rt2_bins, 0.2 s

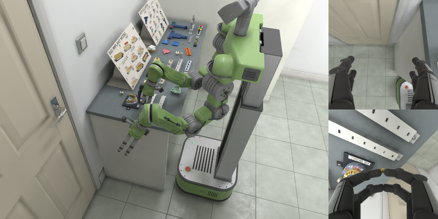R 485 158 80, 32 18 -93, -48 88 0, 4, tips 18 -10 130, 18 10 130, -18 6 130, -18 -6 130. L 443 460 126, 46 0 -89, 0 -100 0, 126, tips 18 74 147, 18 -74 147, -18 -74 147, -18 74 147. Base. Camera 116 1126 1085, 16 -68 -71, -96 -26 3

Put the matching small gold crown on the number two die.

0 158 115 128 129 128 109 255 128 129 127 128 127 127 128 127 127 128 129 127 128 128 128 128 128 128 0 128 128 128 128 128 128 128 128 128 128 128 128 128 128 128
